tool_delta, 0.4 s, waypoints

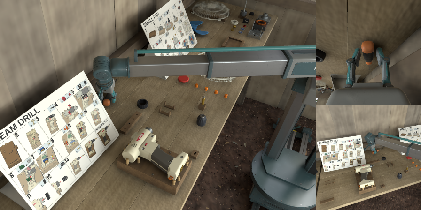R -181 892 1014, -1 95 31, -99 -5 13, 44. Base. Camera 920, 3 67 74, 100 -5 0

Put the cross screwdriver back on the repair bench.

R501500502500500500460 B500500500
